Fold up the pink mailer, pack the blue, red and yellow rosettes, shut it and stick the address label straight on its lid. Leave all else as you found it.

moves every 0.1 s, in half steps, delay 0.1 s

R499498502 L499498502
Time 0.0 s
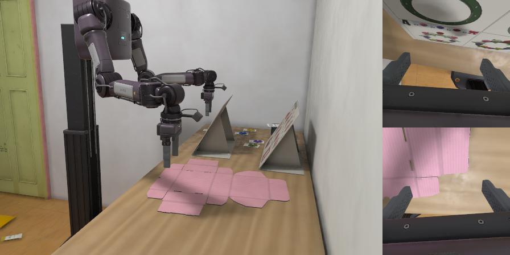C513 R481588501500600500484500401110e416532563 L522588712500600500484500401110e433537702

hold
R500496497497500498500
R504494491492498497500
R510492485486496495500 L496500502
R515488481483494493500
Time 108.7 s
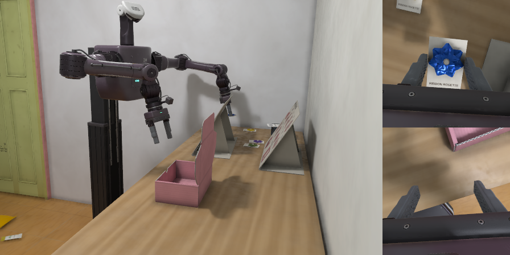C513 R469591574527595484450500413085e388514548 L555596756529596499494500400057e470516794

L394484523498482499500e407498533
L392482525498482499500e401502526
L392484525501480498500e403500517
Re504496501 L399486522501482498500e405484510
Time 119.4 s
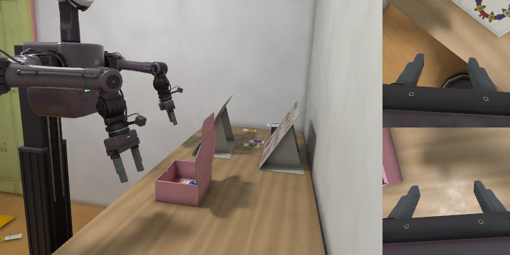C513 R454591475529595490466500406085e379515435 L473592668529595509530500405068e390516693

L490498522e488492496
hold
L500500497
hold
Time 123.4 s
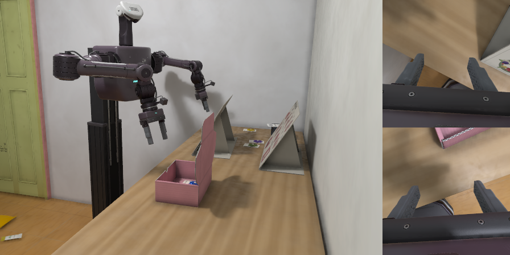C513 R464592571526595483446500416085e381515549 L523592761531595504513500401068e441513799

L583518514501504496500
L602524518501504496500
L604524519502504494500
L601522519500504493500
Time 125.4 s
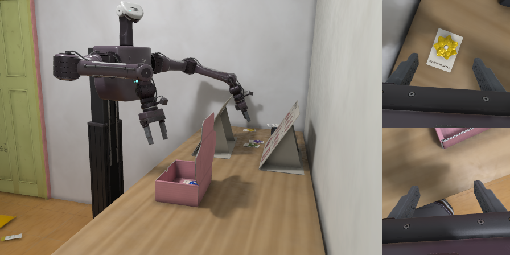C513 R464592571526595483446500416085e381515549 L592608773542591502505500400085e492522779

hold
L508518499500514497500
L521540498498530499500e529510469
L525548496500534500500
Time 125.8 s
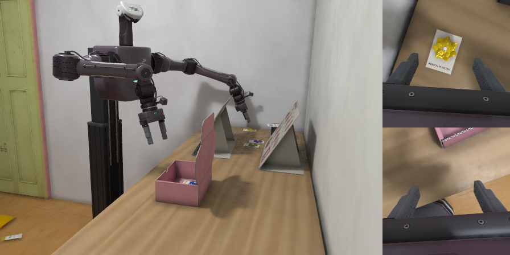C513 R463592571526595483446500416085e381515549 L593611773542591499497500400085e492522779

L525542496501530498500
L513546499500518500500
L506542499500506500500
L498526499
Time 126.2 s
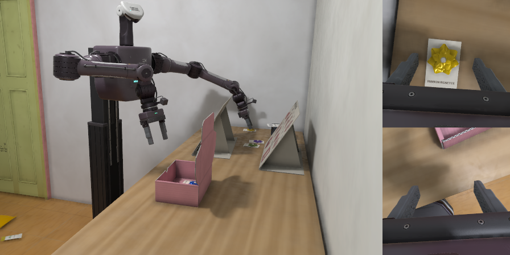C513 R464592571526595483446500416085e381515549 L598622773541591491479500402085e499527770

hold
hold
hold
hold
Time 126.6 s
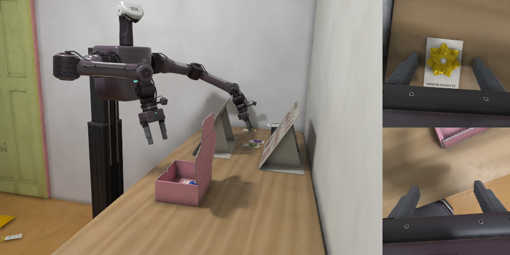C513 R463592571526595483446500416085e381515549 L598624773541591491479500402085e501529768

L498498499
L498500499500500500470
L497504498
L497504498
hold
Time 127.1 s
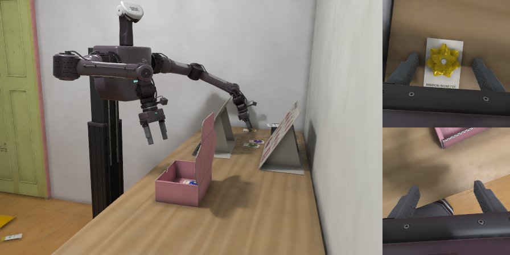C513 R464592571526595483446500416085e381515549 L598625772541591491479500402085e501530767

hold
hold
hold
hold
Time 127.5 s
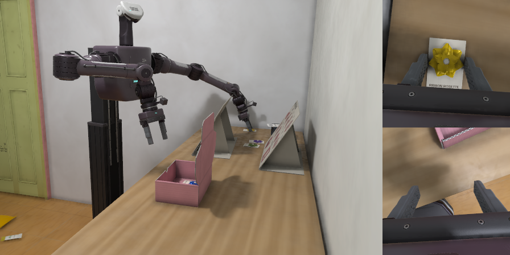C513 R464592571526595483446500416085e381515549 L598625772541591491479500402057e501530767

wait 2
L497490500
L497472500
L494446501500492500500
L491420503500480500500
L488404504500470500500
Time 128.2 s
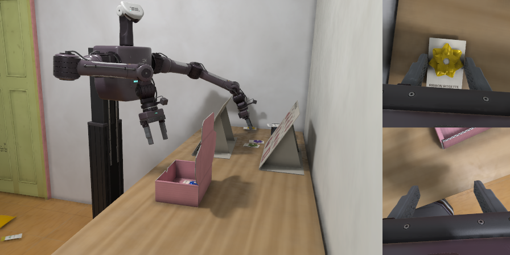C513 R464592571526595483446500416085e381515549 L598620773541591492482500402057e499527770

L487400505500466500500
L491422503500474500500
L494462501500488500500
hold
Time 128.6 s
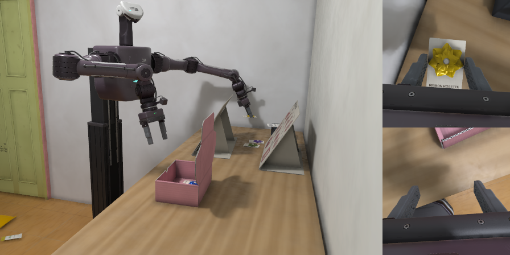C513 R463592571526595483446500416085e381515549 L596600774542591501504500400057e494520777

hold
hold
L449492489499498502500
L403486479499498504500
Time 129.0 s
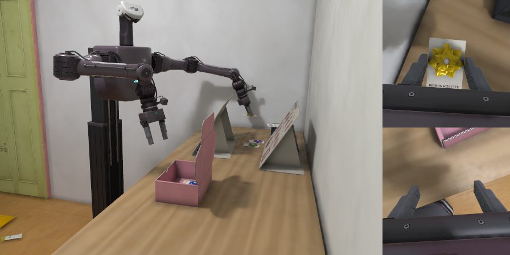C513 R464592571526595483446500416085e381515549 L596600774542591502505500400057e494520777

L382482477499498504500
L383486475499498504500
L387488473501498506500
L389488474500498507500e430496534
